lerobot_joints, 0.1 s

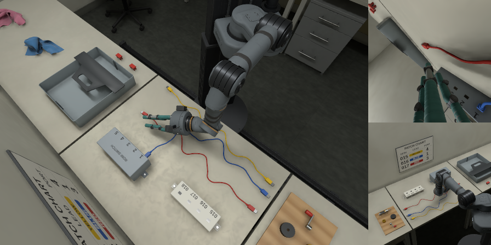R joints -8 60 80 97 92 -82 110, 285 -485 65, -46 -82 -34, 17 29 -94, 32. Torso joints 751. Base. Camera 778 -408 899, -47 8 -88, 21 98 -2
{"j1.pos": -8.3, "j2.pos": 60.2, "j3.pos": 79.8, "j4.pos": 97.0, "j5.pos": 92.1, "j6.pos": -81.9, "j7.pos": 110.5, "grip.pos": 25, "t1.pos": 751.1, "forward.pos": 0.0, "left.pos": 0.0, "turn_left.pos": 0.0}

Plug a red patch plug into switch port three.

{"j1.pos": -5.3, "j2.pos": 56.5, "j3.pos": 82.3, "j4.pos": 89.8, "j5.pos": 103.0, "j6.pos": -81.3, "j7.pos": 105.2, "grip.pos": 25, "t1.pos": 751.2, "forward.pos": -0.1, "left.pos": -0.1, "turn_left.pos": 0.0}
